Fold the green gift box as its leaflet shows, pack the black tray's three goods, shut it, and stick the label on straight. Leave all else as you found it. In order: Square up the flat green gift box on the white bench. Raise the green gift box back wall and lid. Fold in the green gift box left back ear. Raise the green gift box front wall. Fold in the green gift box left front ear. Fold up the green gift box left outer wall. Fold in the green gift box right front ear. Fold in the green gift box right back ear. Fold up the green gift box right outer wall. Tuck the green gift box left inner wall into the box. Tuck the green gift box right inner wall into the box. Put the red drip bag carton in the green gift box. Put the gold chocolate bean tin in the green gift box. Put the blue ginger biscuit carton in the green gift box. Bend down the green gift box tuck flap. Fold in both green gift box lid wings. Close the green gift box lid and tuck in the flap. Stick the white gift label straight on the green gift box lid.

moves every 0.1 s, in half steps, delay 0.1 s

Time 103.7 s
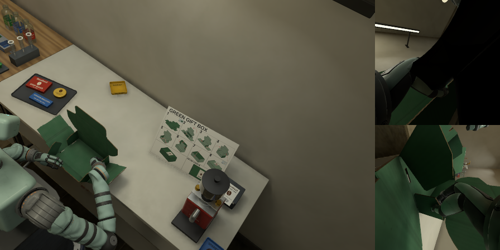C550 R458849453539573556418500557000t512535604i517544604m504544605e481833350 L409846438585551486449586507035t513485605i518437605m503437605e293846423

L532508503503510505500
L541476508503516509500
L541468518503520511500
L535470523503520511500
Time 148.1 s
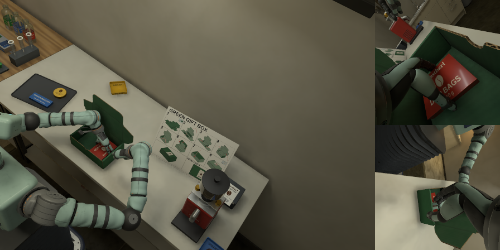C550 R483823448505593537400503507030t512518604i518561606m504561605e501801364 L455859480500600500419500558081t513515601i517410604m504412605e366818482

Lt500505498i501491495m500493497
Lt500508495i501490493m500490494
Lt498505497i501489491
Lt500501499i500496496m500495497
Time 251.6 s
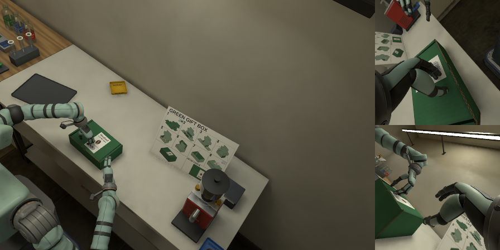C550 R468828438489553584493415553057t513504604i517574606m503574605e468835318 L432840478479597510411477539030t513483605i518440605m504440605e351809483

hold
L496506501i500498501
L496496501i500497501m500497501
L499484504m500497501e508496500
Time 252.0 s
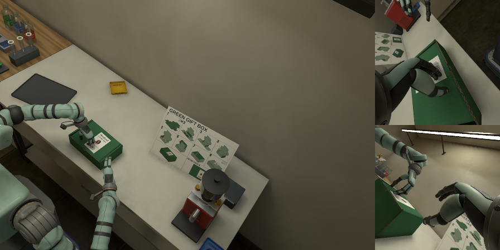C550 R468828438489553584493415553057t513504604i517574606m503574605e468835318 L432840478479597509411477539030t513483605i518440605m504440605e351809483

L517482526i499497501
L536488546i500499500
L530502534i500501500m500501500
L511514512
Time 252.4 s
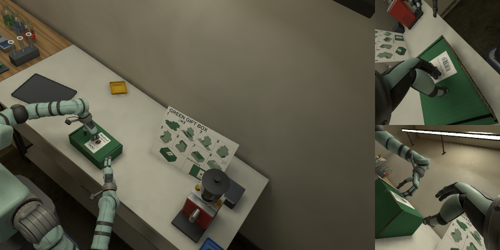C550 R468828438489553584493415553057t513504604i517574606m503574605e468835318 L438839485478597509411476540032t513482605i518438606m504438606e358806482

L499514502
L496512501
Li500499500m500499500
Li500498500m500498500
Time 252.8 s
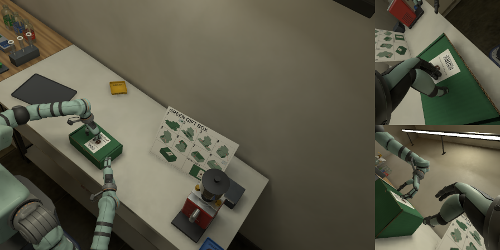C550 R468828438489553584493415553057t513504604i517574606m503574605e468835318 L438840485479597509411477539029t513483605i518441605m503441605e358807481

L493498502
L493484502i500497501
L493460502
L486438504501498498500
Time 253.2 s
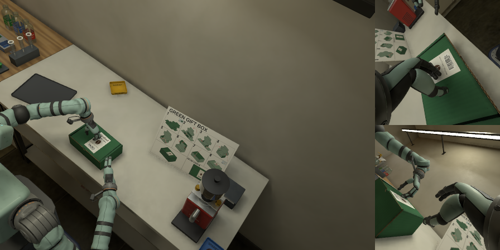C550 R468828439489553584493415553057t513504604i517574606m503574605e468835318 L438836486478597509411476539032t513483605i518438606m503439605e358805482

L456434514497492489500i500501500
L424440530494486479500
L402456542491482472500e385524516
L390472547490480470500e375538501
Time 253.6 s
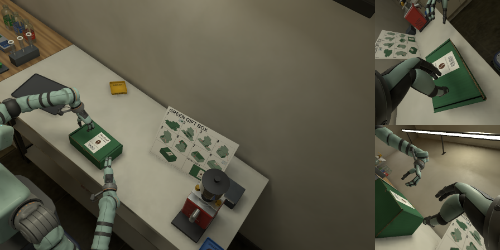C550 R468828438489553584493415553057t513504604i517574606m503574605e468835318 L424824491492600505405491531032t513483605i518439606m503439605e340805487

L390478547490478470500
L395480544490478470500
L410484536492482477500
L431486528495488482500
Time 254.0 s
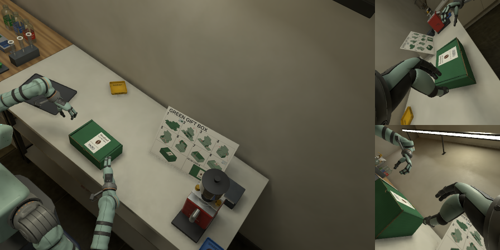C550 R468828438489553584493415553057t513504604i517574606m503574605e468835318 L403820501513599499402513516031t513483605i518439606m503439605e314811483

L462492516497494491500
L486496504499498498500
hold
hold
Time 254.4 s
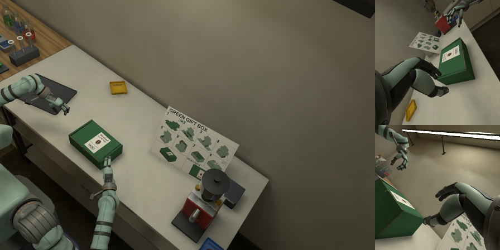C550 R468828438489553584493415553057t513504604i517574606m503574605e468835318 L398819503518598498403518513031t513483605i518439606m503439605e309812482

hold
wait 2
R499496496 L500498500
hold
R499498498
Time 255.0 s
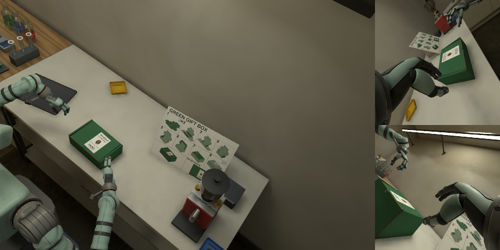C550 R468828438489553584493415553057t513504604i517574606m503574605e468835318 L398820503517598498402518513031t513483605i518439606m503439605e309812482

R499498498
hold
Rt500495500i500505500m500505500 Lt500505500i500496500m500496500
Rt500489500i500510500m500511500 Lt500510500i500490500m500490500
Rt500486499i500511499m500515500 Lt500515500i500485500m500485500
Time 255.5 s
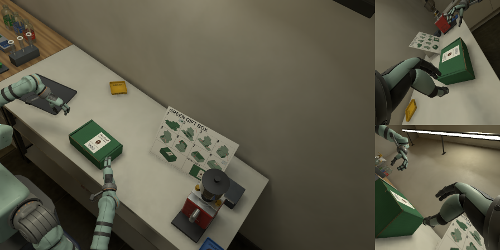C550 R468828438489553584493415553067t513500605i517580606m503579605e468835318 L398820503517598498402518513039t513486605i518435606m503435605e309812482

Ri500510498 Lt500518500i500483500m500483500
Lt500518499i500485500m500482500
Lt500514498i500489499m500486500
Li500492498
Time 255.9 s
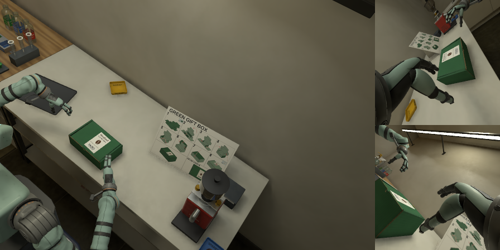C550 R468828438489553584493415553081t513490603i518589604m503590605e468835318 L398820503517598498402518513080t513507604i518415606m503414606e309812482

hold
hold
hold
hold
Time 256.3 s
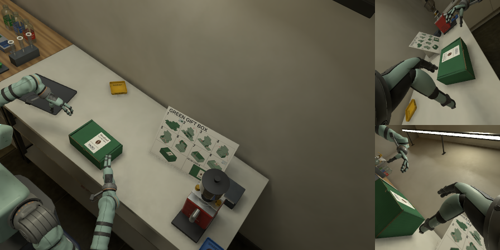C550 R468828438489553584493415553081t513490603i518589604m503590605e468835318 L398820503517598498402518513081t513510603i518413605m503410605e309812482

hold
hold
hold
hold
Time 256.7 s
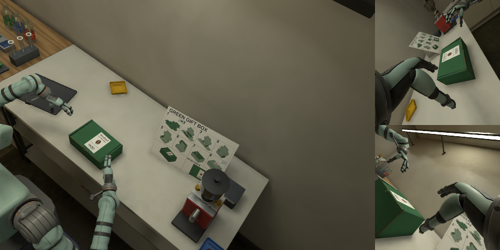C550 R468828438489553584493415553081t513490603i518589604m503590605e468835318 L398820503517598498402518513081t513510603i518413605m503410605e309812482

hold
hold
hold
hold
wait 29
done
